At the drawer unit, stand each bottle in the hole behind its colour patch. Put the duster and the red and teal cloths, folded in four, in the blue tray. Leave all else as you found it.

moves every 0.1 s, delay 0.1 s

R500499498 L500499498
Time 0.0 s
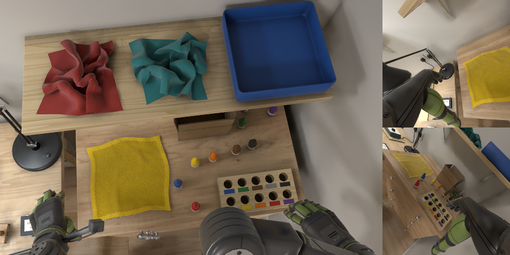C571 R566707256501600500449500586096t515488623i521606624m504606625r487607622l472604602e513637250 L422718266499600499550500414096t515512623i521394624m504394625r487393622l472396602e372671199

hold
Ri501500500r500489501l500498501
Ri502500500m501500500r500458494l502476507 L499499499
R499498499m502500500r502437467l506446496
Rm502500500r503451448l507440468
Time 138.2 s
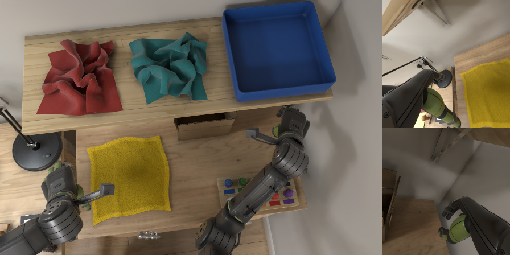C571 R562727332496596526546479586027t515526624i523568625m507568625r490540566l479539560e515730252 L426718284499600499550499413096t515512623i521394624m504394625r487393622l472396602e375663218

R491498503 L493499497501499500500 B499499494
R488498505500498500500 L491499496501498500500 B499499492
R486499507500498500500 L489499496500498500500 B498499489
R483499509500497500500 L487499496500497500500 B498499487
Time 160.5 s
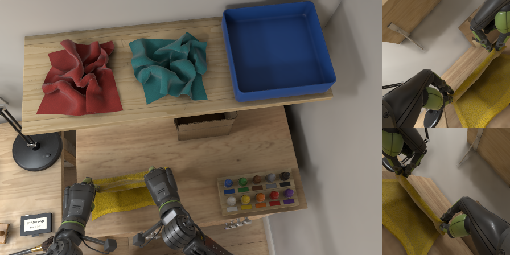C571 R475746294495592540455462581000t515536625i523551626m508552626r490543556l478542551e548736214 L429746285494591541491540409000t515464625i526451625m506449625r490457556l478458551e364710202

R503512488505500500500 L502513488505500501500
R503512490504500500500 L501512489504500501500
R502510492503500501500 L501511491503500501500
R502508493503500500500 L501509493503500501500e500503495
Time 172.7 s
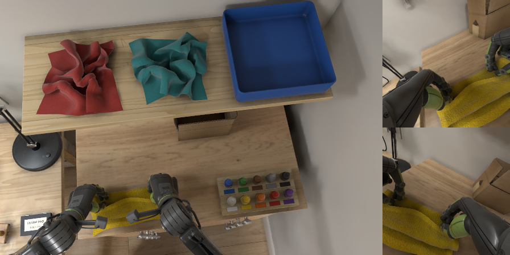C571 R471757285475596491487505599003t515538624i523556626m506556625r490540566l479539560e537738215 L434757278526596498513494401002t515462624i523444626m506444625r490460566l479461560e365707206

hold
Rm501501500
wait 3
Rt499490501i500509500m500511501 Lt500508500i500492500m500491500
Rt499475500i500516500m500521500 Lt500520500i500484500m500481500
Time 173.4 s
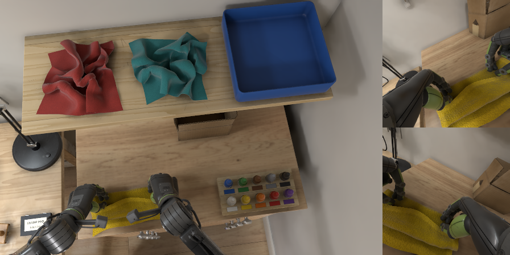C571 R471757285475596491487506599004t515537624i523556626m506556625r490540566l479539560e537738215 L434757278526596497513494401003t515462624i523444626m506444625r490460566l479461560e365707206

Rt500473499m500525500 Lt500520500i500487500m500476499
Rt500478498i500515500m499524499 Li500487500m499477499
Rt500492499i500508500m499517499 Lm499483499
Rt500500501i500503500m499512500
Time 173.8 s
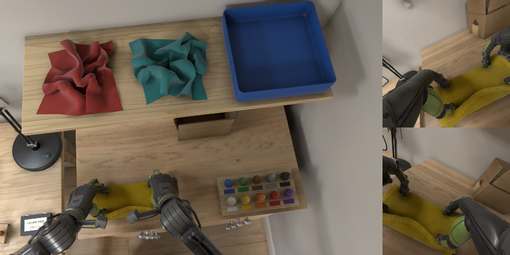C571 R471757285475596491487506599054t515509623i523576626m506582624r490540566l479539560e537738215 L434757278526596497513494401045t515482624i524426626m506418624r490460566l479461560e365707206

Rt500511500i500492499m500497501r500500499l500500499 Lm500496500
Rt501522498i499486498m500487500r500500497l500500498 Lm500498501
Rt502530494i499483496m500481498l500500497 Lt500493499i500503499m500500501r500500499l500500499
Rt502523495i499487497m500484498r500500497 Lt501487498i500506499m500505501r500500498l500500498
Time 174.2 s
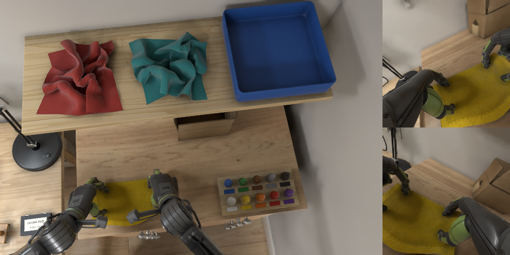C571 R471757285475596491487506599032t516525623i523567624m506578623r490540564l479539558e537738215 L434757278526596497513494401050t515483624i524424626m506412624r490460566l479461560e365707206

Rt501508498i500493499m500491499r500500497l501501497 Lt501481496i499509498m500509500r500500497l501500497
Rt499496502i500498501m500496501r500500497 Lt501484497i499508499m500509500r500500497
Rt499492503i501500502m500499502r500500497l501501498 Lt499512502i500494501m500502501r500500499l501500500
Rt499492503i501501502m500500502r500500497l500500498 Lt499518503m500504501r500500502l500500502
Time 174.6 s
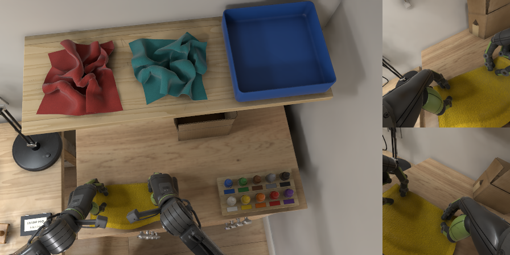C571 R471757285475596491487506599010t516537621i523557623m506566623r491540561l479540555e537738215 L434757279526596497513494401022t516464621i523433624m506421624r490460563l479461557e365707206

Rr500501498l500500498 Li501492501m500504501
Rt499497502i500499501l499501499 Lm500504501l500500502
Rt500498501m500500501r499501501l500501501 L500500499m500503500r500499501l500500501
Rr499501502l500500502
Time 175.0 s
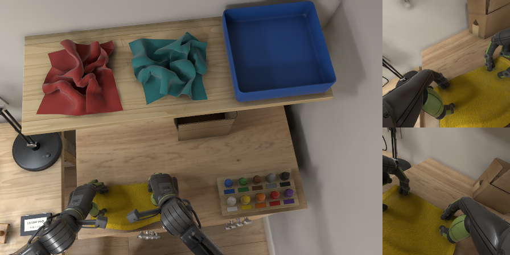C571 R471757285475596491487506599016t515530624i523558625m506566624r491541558l479540553e537738215 L434757279526596498513494401044t515483624i524424625m506424626r490460565l479461559e365707206

Rt500499500m500499501r500500503l500499503
Rr500500503
Rl501499502
Rr500500502l501500502 Lm500500501
hold
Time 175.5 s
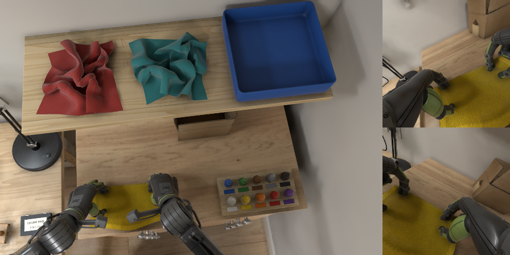C571 R471757285475596491487506599016t515529624i523557625m506565625r490541563l479539557e537738215 L434757278526596497513494401044t515483624i524423625m506424625r491459566l479461560e365707206

Rr500499502l500500501 Lm500499500
Rt500499500
Rl500500501
hold
hold
Lm500499500
hold
Lm500498501
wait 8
Lm500498500
hold
hold
Lm500498501
R500499499m500501500 L501499499t500502500i500498500m500496501
R500495499t500497501i501504501m500503501r500500501 L501495499
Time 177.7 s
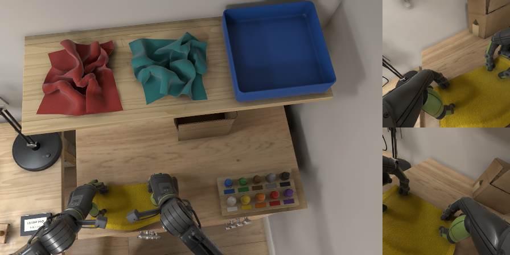C571 R471757285475596491487506599017t515528624i523557625m506565625r490540565l479540559e537738215 L434757278526596497513494401045t515483624i524423625m506423625r491459566l479461560e365707206

R500489499t500492501i501514501m500509501l500500501 L500491499i500499500
R500482499t500488500i500518500m500512500r500500501 L500484499
R500479498500499500500t500490500i500515499m500510500 L500478499m500501499
R499482496501494499500i500509499 L497473497502501503500
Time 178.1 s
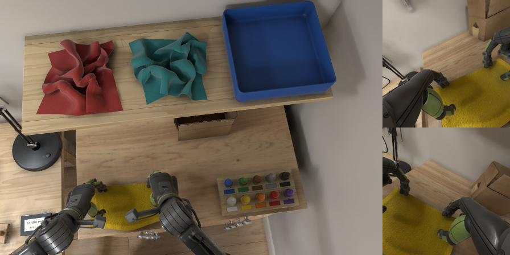C571 R471752285475596491487506599039t515519624i524572626m506575625r490540566l478539559e537737217 L434752278527596497513494401049t515485624i524422625m507420626r491459566l479461560e364706206

R497489494502488499500i500504500 L493469495503503505500m500502500
R495495492503485499500 L488468493503505507500m500501500
R495497492503484499500 L485469492504506510500
R495498491503484499500 L484469491505506511500e487479498
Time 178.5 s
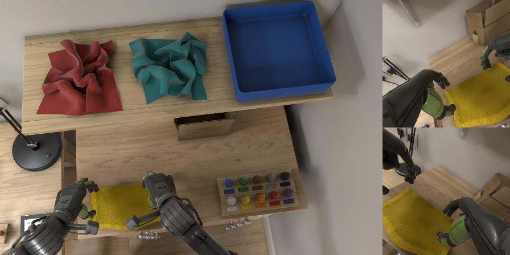C571 R470748283478597490469503595048t515515624i524578625m506578625r490540566l478539560e538736219 L429740277518598500508499400048t515485624i524422625m506422625r491459566l479461560e361700206

R495498492503484499500 L483469491505506510500
R494498491503484498500 L484469492505506510500
R495498491503484498500 L486468493504506510500
R495498491502484499500 L491466496503505507500
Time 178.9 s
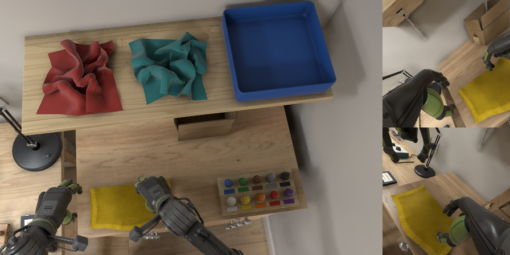C571 R467748279484598489448500585048t515515624i524578625m506578625r490540566l478539560e541734221 L421727274503600507499507400048t515485624i524422625m506422625r491459566l479461560e355692205

R495498492502484499500 L495463499503503504500
R495498492503485499500 L499462501502503501500
R495498491503485499500 L501461501501503500500
R495498491503484499500 L502461502502502500500e500480507
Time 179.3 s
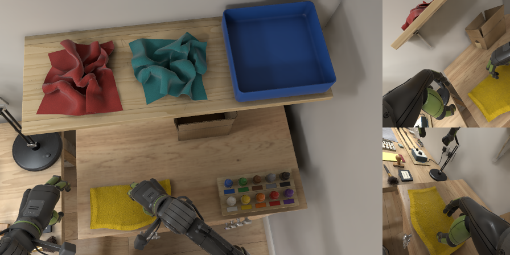C571 R465747276488599490429498571048t515515624i524578625m506578625r490540566l478539560e544732223 L419711274499599511493511401048t515485624i524422625m506422625r491459566l479461560e353685205

R495498491503484499500 L502461502502502501500
R495498491502484499500 L502460503502502501500
R495498491502484498500 L502461502502502500500
R495498491503484498500 L501461502502502500500
